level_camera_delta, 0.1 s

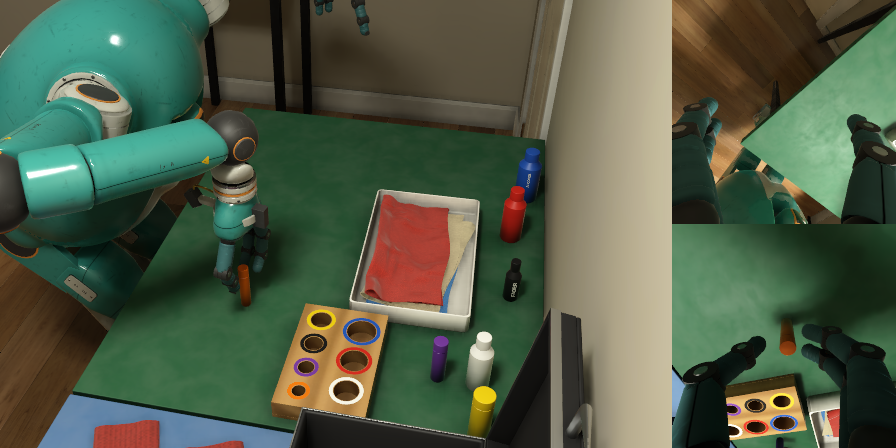R -141 778 879, -1 100 0, 38 0 92, 36, tips 0 -27 145, 12 26 146, -12 26 147. L 13 644 1500, 8 100 -2, 54 -6 -84, 126, tips 0 75 145, 12 -74 146, -12 -74 146. Base. Camera 847, 0 62 79, 100 0 0

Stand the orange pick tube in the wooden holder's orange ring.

R500500500500500500501t500502500i500498500m500498500 L500500500t500501501i500500500m500500500
